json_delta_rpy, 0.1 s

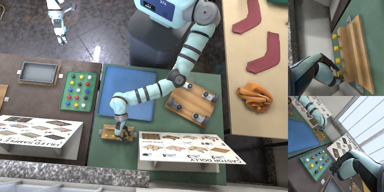R 473 -297 212, 14 9 -99, 81 57 17, 0, tips 9 36 102, 19 38 104, 2 42 106. L 683 197 48, 4 68 -73, -100 5 0, 9, tips 13 -24 105, 13 -55 106, 5 -36 63. Base. Camera 779 283 1065, -31 -12 -94, -52 85 6

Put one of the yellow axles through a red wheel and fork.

{"left": {"grip": 0.02, "thumb": {"thumb_x": 0.1, "thumb_y": -1.8, "thumb_z": 0.0}, "index": {"index_x": 0.0, "index_y": 3.9, "index_z": 0.1}}}
